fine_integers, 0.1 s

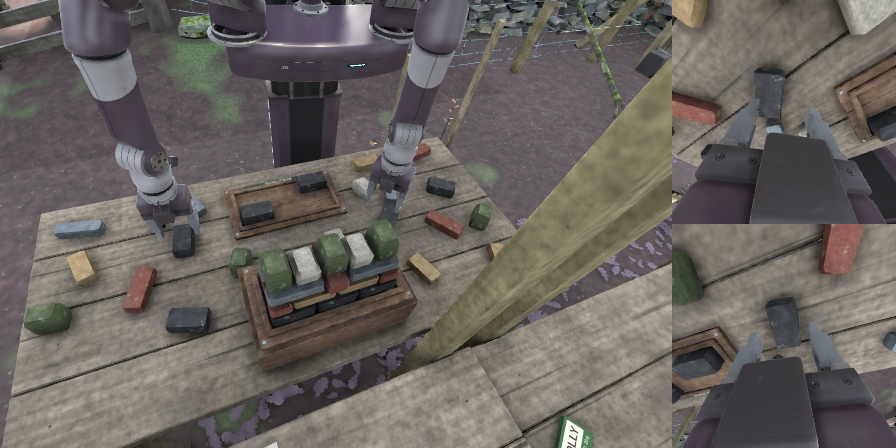R 361 -383 864, 0 0 -100, 1 -100 0, 68. L 359 125 873, -1 0 -100, -62 -78 1, 68. Base. Camera 878 -183 1513, -58 20 -79, 23 97 8
36104,-38333,86437,31406,168,4,6813,35853,12472,87316,29629,-10292,-119,6810,0,0,0

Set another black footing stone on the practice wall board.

36076,-38378,86426,31413,168,12,6812,37163,13994,86685,30041,-9227,-58,6866,2,0,1
